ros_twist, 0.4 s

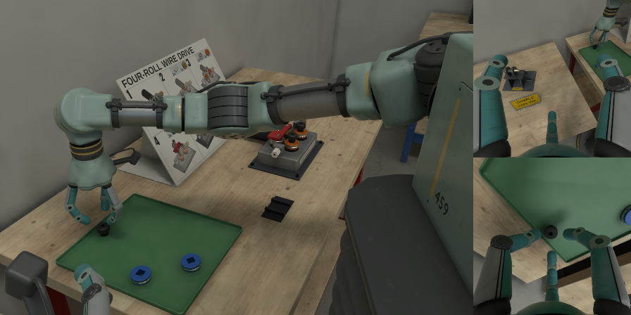R 639 -343 62, 0 0 -100, -1 100 0, 42, tips 0 -29 146, 26 14 146, -25 14 147. L 503 146 304, 69 -54 -47, -42 -84 35, 142, tips 0 82 147, 71 -41 147, -71 -41 147. Base. Camera 319 345 624, 4 -86 -51, -100 -5 0

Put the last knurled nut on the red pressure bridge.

right_twist: {linear: {x: -0.001, y: -0.002, z: 0.000}, angular: {x: 0.00, y: 0.00, z: 0.00}}
right_gripper: {position: 0.042}
right_thumb: {thumb_x: 0.000, thumb_y: 0.000, thumb_z: 0.000}
right_index: {index_x: 0.000, index_y: 0.000, index_z: 0.000}
right_middle: {middle_x: 0.000, middle_y: 0.000, middle_z: 0.000}
left_twist: {linear: {x: 0.000, y: 0.000, z: 0.000}, angular: {x: 0.00, y: 0.00, z: 0.00}}
left_gripper: {position: 0.142}
left_thumb: {thumb_x: 0.000, thumb_y: 0.000, thumb_z: 0.000}
left_index: {index_x: 0.000, index_y: 0.000, index_z: 0.000}
left_middle: {middle_x: 0.000, middle_y: 0.000, middle_z: 0.000}
cmd_vel: {linear: {x: 0.000, y: 0.000}, angular: {z: 0.000}}
